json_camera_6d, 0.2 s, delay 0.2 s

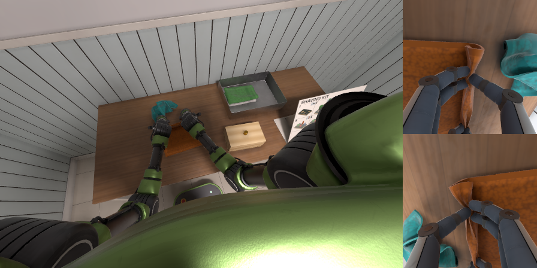R -95 -83 964, -8 17 98, 29 95 -14, 0, tips 0 -7 142, 12 7 145, -12 8 145. L -234 -43 946, -9 17 98, -30 -94 14, 0, tips 0 7 141, 12 -8 144, -12 -8 144. Base. Camera 875, 0 -43 -90
{"right": {"position": [-0.095, -0.083, 0.964], "rotation": [0.954, -0.273, 0.127, 0.290, 0.947, -0.142], "gripper": 0.000, "thumb": [0.000, -0.007, 0.142], "index": [0.012, 0.007, 0.145], "middle": [-0.012, 0.008, 0.145]}, "left": {"position": [-0.234, -0.043, 0.946], "rotation": [-0.950, 0.280, -0.136, -0.298, -0.944, 0.140], "gripper": 0.000, "thumb": [0.000, 0.007, 0.141], "index": [0.012, -0.008, 0.144], "middle": [-0.012, -0.008, 0.144]}, "base": [0.000, 0.000, 0.000]}

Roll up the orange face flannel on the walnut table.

{"right": {"position": [-0.089, -0.066, 0.964], "rotation": [0.954, -0.270, 0.127, 0.258, 0.960, 0.106], "gripper": 0.000, "thumb": [0.000, 0.007, 0.135], "index": [0.012, -0.004, 0.139], "middle": [-0.012, -0.004, 0.140]}, "left": {"position": [-0.228, -0.025, 0.946], "rotation": [-0.951, 0.278, -0.134, -0.265, -0.958, -0.108], "gripper": 0.000, "thumb": [0.000, -0.005, 0.135], "index": [0.012, 0.002, 0.139], "middle": [-0.012, 0.002, 0.140]}, "base": [0.000, 0.000, 0.000]}
